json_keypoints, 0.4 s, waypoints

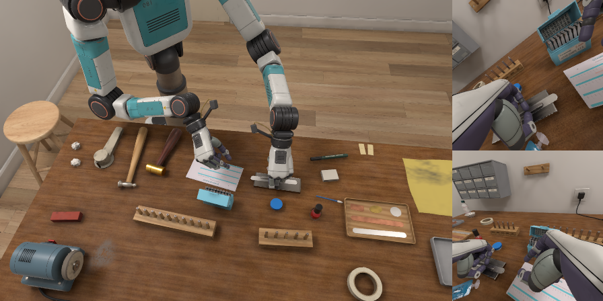R 475 -67 88, 48 47 -74, 70 -71 0, 2, tips 15 33 122, 16 63 122, 6 36 87, -9 31 78, -18 32 71. L 582 32 9, -3 -5 -100, -77 64 0, 0, tips 18 -38 104, 20 -55 103, 7 -33 79, -8 -29 72, -17 -30 63. Camera 902 -345 896, -47 31 -83, 60 80 -5
{"right": {"points": [417.8, -123.7, 176.7, 467.2, -59.5, 87.5, 482.8, -75.4, 87.5], "thumb": [15.2, 32.6, 121.9], "index": [15.7, 63.4, 122.2], "middle": [5.9, 36.2, 86.8], "ring": [-8.5, 31.1, 78.5], "little": [-18.3, 31.9, 70.6]}, "left": {"points": [586.3, 37.4, 129.1, 574.6, 38.2, 9.3, 590.0, 25.4, 9.3], "thumb": [17.5, -38.1, 103.7], "index": [19.8, -54.9, 102.5], "middle": [6.5, -32.9, 79.2], "ring": [-7.9, -29.0, 71.8], "little": [-16.6, -30.4, 63.0]}}

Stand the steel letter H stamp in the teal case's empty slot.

{"right": {"points": [417.8, -123.8, 176.7, 467.2, -59.5, 87.5, 482.9, -75.5, 87.5], "thumb": [15.3, 32.3, 122.0], "index": [15.7, 63.7, 122.5], "middle": [5.9, 36.4, 87.1], "ring": [-8.6, 31.3, 78.7], "little": [-18.2, 32.2, 71.5]}, "left": {"points": [579.2, 28.7, 130.9, 567.1, 30.0, 11.1, 582.5, 17.1, 11.1], "thumb": [18.2, -40.7, 101.4], "index": [20.2, -51.9, 100.4], "middle": [6.5, -32.3, 73.8], "ring": [-7.8, -28.6, 66.3], "little": [-16.4, -30.5, 59.5]}}
